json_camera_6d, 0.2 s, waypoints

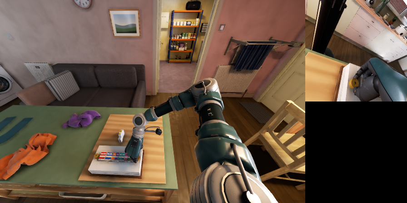R -82 309 562, -1 78 63, -35 59 -73, 6, tips 4 33 122, 15 61 125, 7 45 62, -10 43 56, -22 42 51. Base. Camera 1489, 0 -78 -63
{"arm": {"position": [-0.082, 0.309, 0.562], "rotation": [0.938, 0.227, -0.263, -0.348, 0.586, -0.732], "gripper": 0.006, "thumb": [0.004, 0.033, 0.122], "index": [0.015, 0.061, 0.125], "middle": [0.007, 0.045, 0.062], "ring": [-0.010, 0.043, 0.056], "little": [-0.022, 0.042, 0.051]}, "base": [0.000, 0.000, 0.000]}

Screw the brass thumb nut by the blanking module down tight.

{"arm": {"position": [-0.076, 0.310, 0.560], "rotation": [0.939, 0.218, -0.266, -0.344, 0.588, -0.732], "gripper": 0.000, "thumb": [0.004, 0.032, 0.122], "index": [0.015, 0.062, 0.126], "middle": [0.007, 0.045, 0.062], "ring": [-0.010, 0.042, 0.056], "little": [-0.021, 0.042, 0.051]}, "base": [0.000, 0.000, 0.000]}
